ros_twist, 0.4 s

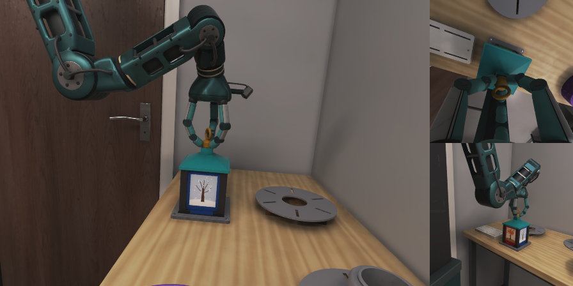R 448 -61 170, 0 0 -100, -50 -87 0, 21, tips 0 -19 151, 16 9 151, -16 9 151. Base. Camera 302 -603 275, 29 94 -19, 96 -28 7

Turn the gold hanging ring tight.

twist: {linear: {x: 0.000, y: 0.000, z: -0.002}, angular: {x: 0.01, y: 0.02, z: -0.08}}
gripper: {position: 0.005}
thumb: {thumb_x: 0.000, thumb_y: 0.015, thumb_z: -0.010}
index: {index_x: -0.016, index_y: -0.010, index_z: -0.012}
middle: {middle_x: 0.019, middle_y: -0.011, middle_z: -0.015}
cmd_vel: {linear: {x: 0.000, y: 0.000}, angular: {z: 0.000}}
